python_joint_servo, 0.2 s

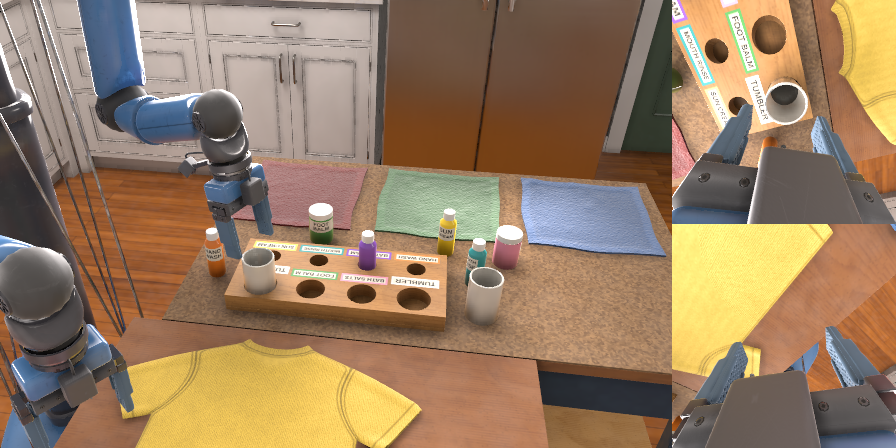R joints -12 18 86 0 -104 12, 534 -123 907, 0 0 -100, 0 -100 0, 94. L joints 3 -14 125 -2 -101 9, 377 240 925, 17 4 -98, 23 -97 0, 71. Torso joints 761. Base. Camera 1111 -221 1541, -61 55 -57, 67 74 -1
right.servo_j([-0.201, 0.308, 1.504, 0.000, -1.812, 0.201])
right.gripper.move(0.094)
left.servo_j([0.061, -0.240, 2.182, -0.031, -1.768, 0.164])
left.gripper.move(0.071)
torso.move(0.761)
base.move(0.000, 0.000, 0.000)

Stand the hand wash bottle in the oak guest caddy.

right.servo_j([-0.202, 0.307, 1.508, 0.000, -1.814, 0.202])
left.servo_j([0.053, -0.366, 2.294, -0.023, -1.753, 0.121])
left.gripper.move(0.068)
base.move(0.000, 0.000, -0.001)
